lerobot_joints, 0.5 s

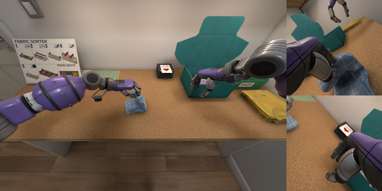R joints 99 73 -62 121 71 -64 28, 504 -249 163, 1 1 -100, 94 34 2, 36, tips 15 22 124, 21 73 125, 4 72 125, -13 73 122. L joints 94 46 -75 92 122 -37 -59, 547 41 84, 12 -44 -89, -23 86 -45, 0, tips 16 -44 121, 20 -59 124, 4 -59 124, -13 -56 122. Torso joints 362. Base. Head 0 46. Camera 186 0 462, 70 0 -72, 0 -100 0
{"right_j1.pos": 99.1, "right_j2.pos": 73.5, "right_j3.pos": -62.3, "right_j4.pos": 120.7, "right_j5.pos": 71.1, "right_j6.pos": -64.5, "right_j7.pos": 28.1, "right_grip.pos": 37, "right_thumb_x.pos": 14.9, "right_thumb_y.pos": 21.6, "right_thumb_z.pos": 124.3, "right_index_x.pos": 21.3, "right_index_y.pos": 72.5, "right_index_z.pos": 125.1, "right_middle_x.pos": 4.1, "right_middle_y.pos": 72.3, "right_middle_z.pos": 125.0, "right_ring_x.pos": -12.6, "right_ring_y.pos": 72.9, "right_ring_z.pos": 122.0, "left_j1.pos": 93.9, "left_j2.pos": 46.4, "left_j3.pos": -74.9, "left_j4.pos": 92.4, "left_j5.pos": 121.7, "left_j6.pos": -36.6, "left_j7.pos": -58.9, "left_grip.pos": 0, "left_thumb_x.pos": 15.7, "left_thumb_y.pos": -43.7, "left_thumb_z.pos": 121.3, "left_index_x.pos": 20.4, "left_index_y.pos": -58.8, "left_index_z.pos": 124.4, "left_middle_x.pos": 4.1, "left_middle_y.pos": -59.3, "left_middle_z.pos": 124.1, "left_ring_x.pos": -12.7, "left_ring_y.pos": -55.7, "left_ring_z.pos": 121.8, "t1.pos": 361.6, "forward.pos": 0.0, "left.pos": 0.0, "turn_left.pos": 0.0, "pan.pos": 0.0, "tilt.pos": 45.9}

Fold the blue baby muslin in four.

{"right_j1.pos": 99.1, "right_j2.pos": 73.5, "right_j3.pos": -62.3, "right_j4.pos": 120.7, "right_j5.pos": 71.1, "right_j6.pos": -64.5, "right_j7.pos": 28.1, "right_grip.pos": 37, "right_thumb_x.pos": 15.0, "right_thumb_y.pos": 21.4, "right_thumb_z.pos": 124.3, "right_index_x.pos": 21.3, "right_index_y.pos": 72.6, "right_index_z.pos": 125.1, "right_middle_x.pos": 4.2, "right_middle_y.pos": 71.9, "right_middle_z.pos": 125.0, "right_ring_x.pos": -12.6, "right_ring_y.pos": 73.0, "right_ring_z.pos": 121.9, "left_j1.pos": 91.7, "left_j2.pos": 47.0, "left_j3.pos": -73.3, "left_j4.pos": 92.2, "left_j5.pos": 123.3, "left_j6.pos": -36.7, "left_j7.pos": -61.8, "left_grip.pos": 0, "left_thumb_x.pos": 16.0, "left_thumb_y.pos": -48.6, "left_thumb_z.pos": 119.4, "left_index_x.pos": 20.2, "left_index_y.pos": -52.9, "left_index_z.pos": 122.4, "left_middle_x.pos": 4.2, "left_middle_y.pos": -57.6, "left_middle_z.pos": 123.3, "left_ring_x.pos": -12.7, "left_ring_y.pos": -56.2, "left_ring_z.pos": 121.7, "t1.pos": 361.7, "forward.pos": 0.1, "left.pos": -0.2, "turn_left.pos": 0.0, "pan.pos": 0.0, "tilt.pos": 46.1}
